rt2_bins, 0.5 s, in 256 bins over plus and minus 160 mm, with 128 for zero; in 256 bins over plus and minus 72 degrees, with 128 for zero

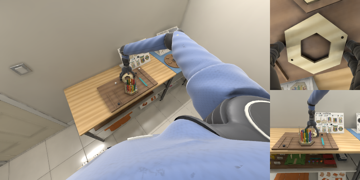R 879 -205 42, 0 0 -100, 10 99 0, 144, tips 0 -84 177, 15 83 178, -15 82 178. Base. Head -20 55. Camera 127 -30 896, 53 -19 -82, -34 -94 0

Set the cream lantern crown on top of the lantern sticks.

0 128 128 128 128 128 128 42 128 132 128 128 123 128 128 121 128 128 128 128 128 128
